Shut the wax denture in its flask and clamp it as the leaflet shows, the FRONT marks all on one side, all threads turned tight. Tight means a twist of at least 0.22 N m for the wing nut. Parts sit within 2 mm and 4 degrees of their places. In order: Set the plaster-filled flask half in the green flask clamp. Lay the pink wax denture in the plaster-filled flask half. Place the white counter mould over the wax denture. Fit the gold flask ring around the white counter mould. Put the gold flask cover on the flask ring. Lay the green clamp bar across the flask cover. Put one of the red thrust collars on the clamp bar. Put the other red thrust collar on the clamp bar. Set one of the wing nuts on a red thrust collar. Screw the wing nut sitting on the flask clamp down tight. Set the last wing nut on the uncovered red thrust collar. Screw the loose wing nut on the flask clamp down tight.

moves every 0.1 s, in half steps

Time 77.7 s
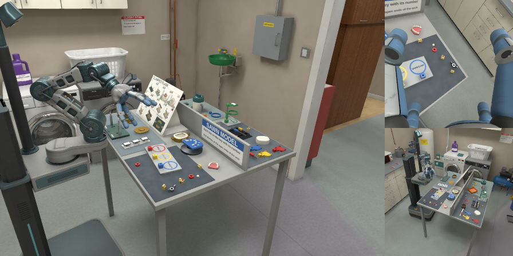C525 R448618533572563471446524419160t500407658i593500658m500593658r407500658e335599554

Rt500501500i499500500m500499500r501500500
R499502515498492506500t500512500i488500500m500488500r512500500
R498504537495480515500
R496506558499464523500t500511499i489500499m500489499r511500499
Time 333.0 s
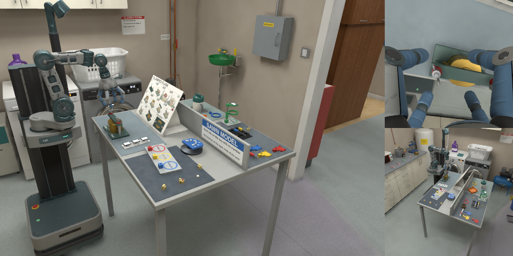C525 R385649649522598503505502400094t500443658i556500658m500556658r444500658e309579613

R576454483501480434500
R580458482499480436500
R571468486496484446500
R552478490496490458500
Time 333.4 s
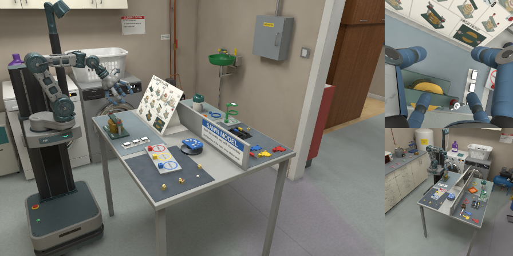C525 R401640646558581508518496402099t500441658i559500657m500559657r441500657e302582606

R528488494497494477500
hold
R502500500500500498500
hold
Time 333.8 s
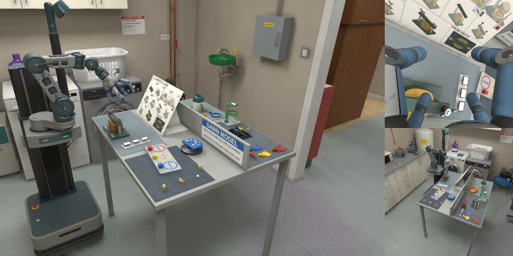C525 R403639646564577508519495402099t500441658i559500657m500559657r441500657e301582605

R500500500
hold
hold
hold
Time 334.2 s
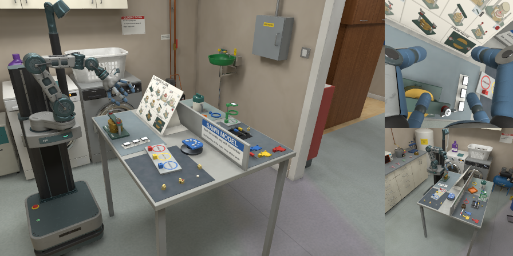C525 R403639646564577508519495402099t500441658i559500657m500559657r441500657e301582605

hold
hold
hold
hold
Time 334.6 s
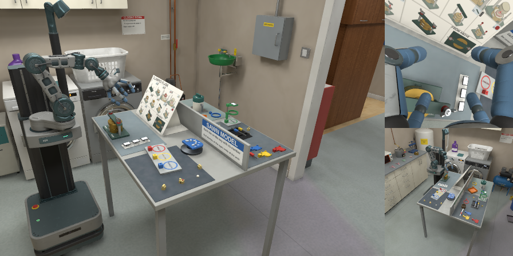C525 R403639646564577508519495402099t500441658i559500657m500559657r441500657e301582605

done
